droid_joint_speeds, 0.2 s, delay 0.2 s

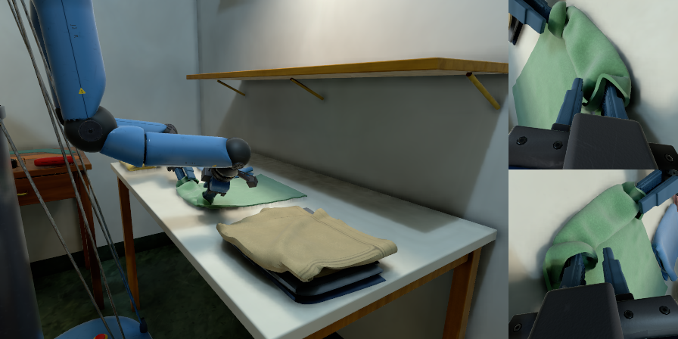R joints 9 -3 86 49 -92 -170, 404 -96 46, 0 77 -64, 37 60 71, 26. L joints 7 -3 83 52 -88 -167, 408 79 37, 2 -79 -62, -43 55 -72, 28. Torso joints 746. Base. Camera 16 -956 350, 52 82 -25, 84 -54 0

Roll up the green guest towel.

[0.04, -0.03, -0.01, 0.02, 0.02, -0.02, 0.83, 0.02, -0.04, 0.01, 0.01, 0.03, -0.01, 0.83, 0.000, 0.000, 0.000, 0.00]
